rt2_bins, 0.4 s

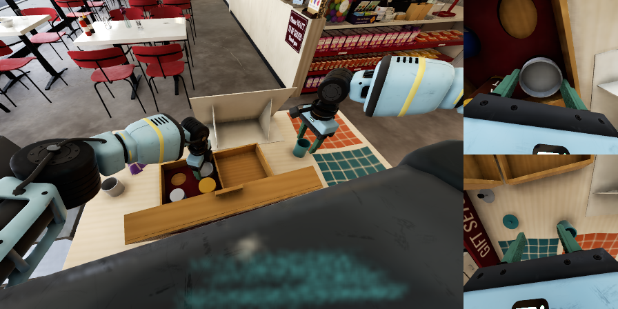R 410 -390 185, -1 1 -100, 100 1 -1, 63. L 507 -25 48, 1 0 -100, 83 -56 1, 80. Base. Head -17 52. Camera 105 -22 621, 59 -18 -78, -30 -96 0

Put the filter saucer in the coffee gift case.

0 128 128 128 128 128 128 108 127 126 122 128 128 128 93 128 128 128 128 128
